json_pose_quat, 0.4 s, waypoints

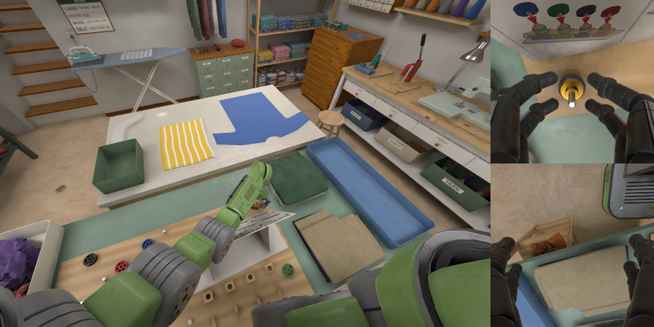R 106 -497 185, 0 0 -100, 0 100 0, 126, tips 18 -74 147, 18 74 147, -18 74 147, -18 -74 147. L 526 -110 49, 0 0 -100, -8 100 0, 33, tips 18 24 146, 18 -25 146, -18 -25 147, -18 25 146. Base. Camera 110 -10 853, 64 -6 -76, -10 -99 0
{"right": {"position": [0.106, -0.497, 0.185], "rotation": [0.001, 0.000, -1.000, -0.001], "gripper": 0.126, "thumb": [0.018, -0.074, 0.147], "index": [0.018, 0.074, 0.147], "middle": [-0.018, 0.074, 0.147], "ring": [-0.018, -0.074, 0.147]}, "left": {"position": [0.526, -0.110, 0.049], "rotation": [0.000, -0.039, 0.999, 0.001], "gripper": 0.033, "thumb": [0.018, 0.024, 0.146], "index": [0.018, -0.025, 0.146], "middle": [-0.018, -0.025, 0.147], "ring": [-0.018, 0.025, 0.146]}, "base": [0.000, 0.000, 0.000]}

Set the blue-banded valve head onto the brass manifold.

{"right": {"position": [0.106, -0.496, 0.186], "rotation": [0.000, 0.000, -1.000, 0.000]}, "left": {"position": [0.526, -0.110, 0.035], "rotation": [0.002, -0.039, 0.999, 0.000], "gripper": 0.034, "thumb": [0.018, 0.025, 0.147], "index": [0.018, -0.026, 0.146], "middle": [-0.018, -0.025, 0.146]}}
